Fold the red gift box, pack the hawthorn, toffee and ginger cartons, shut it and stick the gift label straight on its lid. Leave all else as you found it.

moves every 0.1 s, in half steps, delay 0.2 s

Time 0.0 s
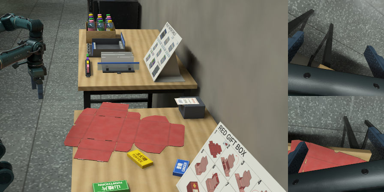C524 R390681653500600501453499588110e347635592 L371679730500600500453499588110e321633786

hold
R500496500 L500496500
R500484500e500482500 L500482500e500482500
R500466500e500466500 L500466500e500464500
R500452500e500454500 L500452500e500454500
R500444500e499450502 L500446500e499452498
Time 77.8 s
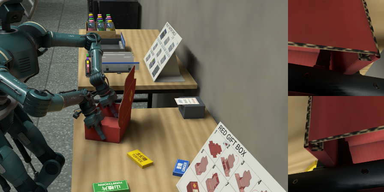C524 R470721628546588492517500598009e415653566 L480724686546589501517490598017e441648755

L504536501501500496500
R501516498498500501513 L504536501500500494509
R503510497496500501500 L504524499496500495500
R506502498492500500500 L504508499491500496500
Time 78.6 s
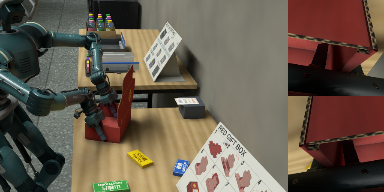C524 R471721627545588485517508598022e417653568 L480723686545589495517497598026e440648757

R499528498
R500534500
R499534498
R501534498
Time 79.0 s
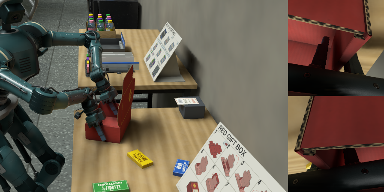C524 R471722626543588481517513598022e419653571 L480720685546588492517500598026e439646760

R501534498
hold
hold
hold
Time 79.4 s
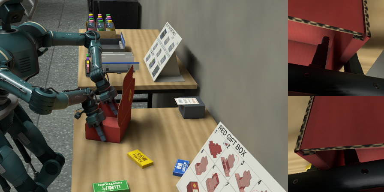C524 R471723627542589481516513598022e419653571 L480720685546588492517500598026e439646760

hold
L504504501
L504506501
hold
L504504499
hold
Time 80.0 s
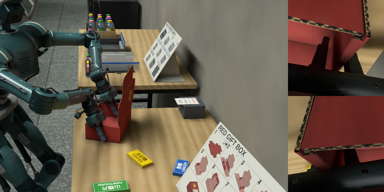C524 R470723627542589482516513598022e419653571 L480721686546588492517500598026e439647760

R503530497496502495504 L502500499
R502502499507502496500 L492476502502500508500
R499460504520502497500e483478467 L478446504503500518500
R486412504522502504500e481452462 L464418514503500526500
R467382501515500519500 L449404526504498528500
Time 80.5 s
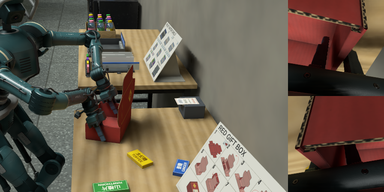C524 R470722627541590486516508598026e418653570 L479718686543590493517500598026e439646760

R462396467509496525500 L444416553504498528500
R471426425504490524500 L441442579504498528500
R484464388502486516500 L440466597504498524500e439478581
R496492372500484508540 L442480605503498520500
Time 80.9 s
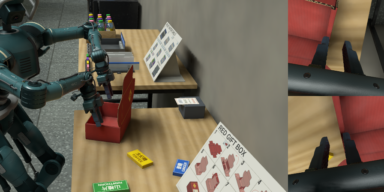C524 R464701623530595496515500599026e413643562 L469700694526597495516500599026e436636767

R502508365499482502540 L443490611503498518500
R504514364499482502540e419498446 L444492613503498518500
R504516364501484502540 L443492611502498516500
R504514364500484500532 L445492608502498516500
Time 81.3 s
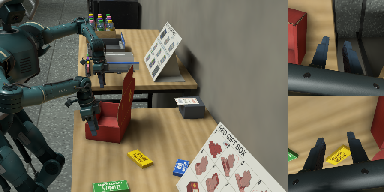C524 R463699597525597499502500600045e397641547 L457696716512599497515501599026e421633784

R504514364498484501500 L451492594504498514500
R504514364498482501500 L461494577503498512500
R505514366499482502500 L475498546502500508500
R503514367499484502500e479500493
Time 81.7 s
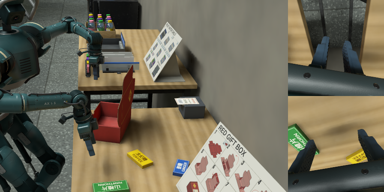C524 R464702569525597502491500600080e382641540 L447693736503600499514501599026e402636797

R503514383500486500500e491496496
R503512404500488500500
R503506443498492501500 L501502502
R502502479
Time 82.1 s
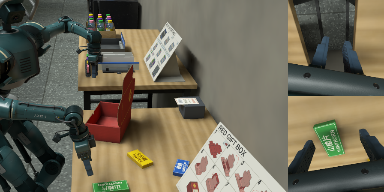C524 R465705543524597506480499598081e378642538 L445693740500600500514500599026e396637799

R501500498
hold
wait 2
L498500501
R498498501 L498498501
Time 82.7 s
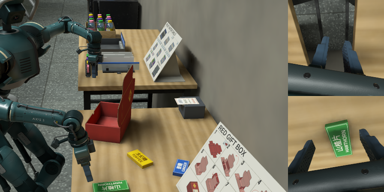C524 R465705538523597505477500597081e378642539 L445693741500600500514500599026e396637799

L498498501
hold
hold
R522516506500500500503
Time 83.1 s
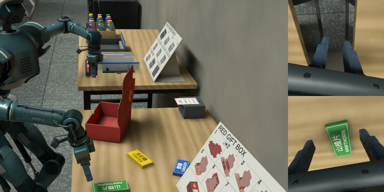C524 R465705538523597505477500597081e378642538 L445693741500600500514500599026e396637799

R547532512
R562542516500498500500
R562544516
R559548517
